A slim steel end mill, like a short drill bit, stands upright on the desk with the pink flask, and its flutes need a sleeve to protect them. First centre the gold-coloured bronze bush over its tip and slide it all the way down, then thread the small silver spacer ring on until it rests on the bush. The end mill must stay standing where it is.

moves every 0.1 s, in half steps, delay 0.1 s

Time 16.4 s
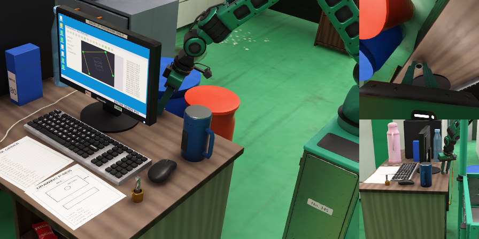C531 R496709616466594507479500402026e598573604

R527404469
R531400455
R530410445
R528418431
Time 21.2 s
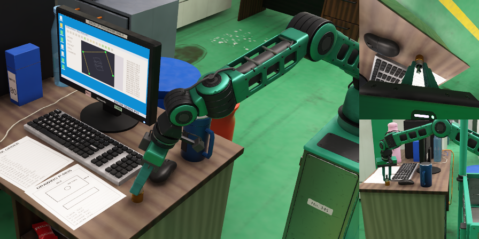C531 R484705504467594507479500402026e592607547

hold
hold
hold
hold
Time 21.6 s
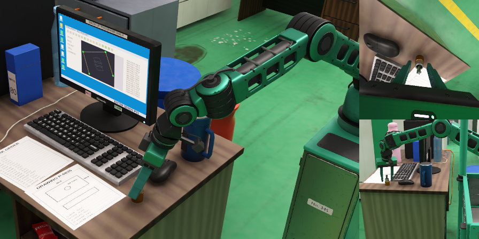C531 R484706504467594507479500402054e592607547

hold
R504476498
R508452498500500500540
R510430498500500500540
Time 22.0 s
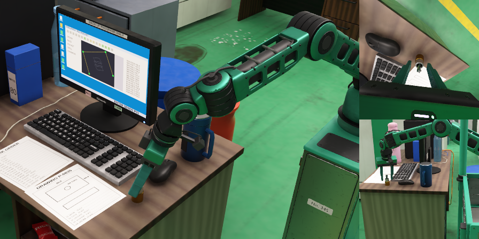C531 R485703504467594507479500402054e592607548

R510422498500500500540
R510416496500500500540
R512420496502500500540
R510436498502500500540
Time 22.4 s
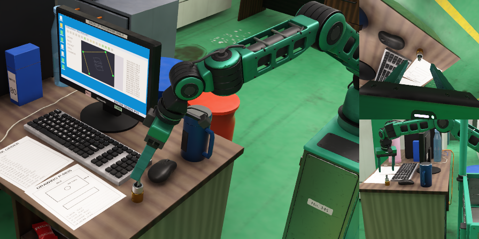C531 R487686504467594507479500402092e596600548

R508452498500500500534
R504476498
hold
hold
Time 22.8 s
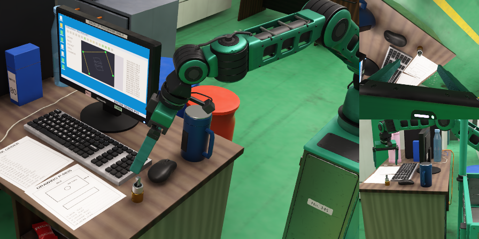C531 R488678503467594507479500402128e599597548

hold
hold
hold
hold
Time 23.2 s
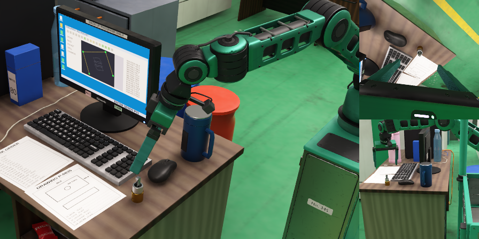C531 R488678503467594507479500402128e599597548

hold
hold
hold
hold
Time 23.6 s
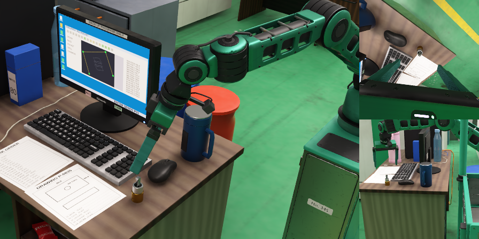C531 R488678503467594507479500402128e599597548

hold
hold
hold
hold
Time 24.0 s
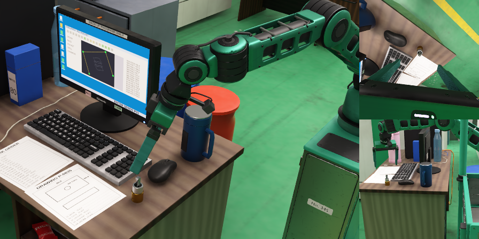C531 R488678503467594507479500402128e599597548

hold
hold
hold
hold
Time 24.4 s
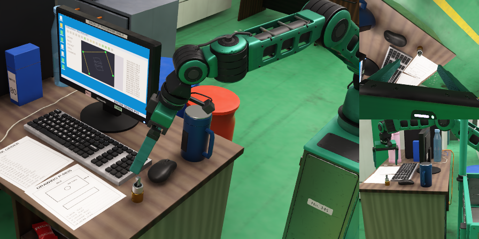C531 R488678503467594507479500402128e599597548

done
